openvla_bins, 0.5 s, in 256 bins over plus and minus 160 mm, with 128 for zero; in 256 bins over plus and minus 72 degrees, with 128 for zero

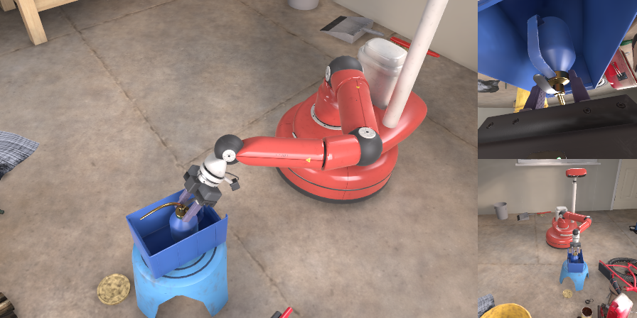R -150 142 1130, -57 74 36, 48 65 -59, 39. Camera 1252, 3 -69 -73

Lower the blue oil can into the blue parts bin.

127 137 138 128 128 128 68
